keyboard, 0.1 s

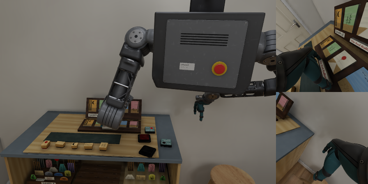R 390 529 1102, -1 100 -1, -10 1 100, 53, tips 15 0 124, 15 93 125, 6 44 74, -10 40 66. L -170 605 1090, 0 100 0, 100 0 -2, 59, tips 15 3 125, 14 -97 126, 6 -45 63, -10 -42 56. Base. Camera 652, 1 33 95, 100 -2 0

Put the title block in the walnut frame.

L> a1 f1 x15
